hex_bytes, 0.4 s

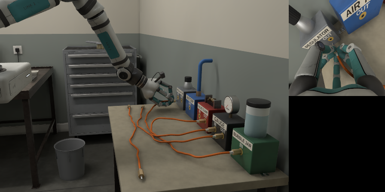R 119 341 1192, 81 58 10, -57 81 -11, 8, tips 0 -16 142, 12 -5 144, 7 8 143, -7 8 144, -12 -5 143. Base. Camera 384, 0 26 97, 100 0 0

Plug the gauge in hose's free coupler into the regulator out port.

7F97BE8467F86F381FFFF800800800800800800800800800800800800800800800800800800
